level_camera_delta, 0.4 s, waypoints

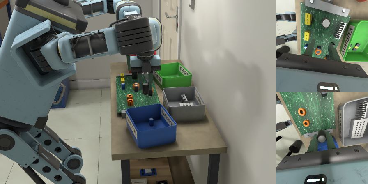R 16 565 1217, 0 100 0, 100 0 9, 25. L -27 581 1461, 1 100 1, 100 -1 7, 42. Base. Camera 660, -1 44 90, 100 2 0

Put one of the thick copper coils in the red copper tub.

R520506379499500500475 L485502381500500500500 B500500500
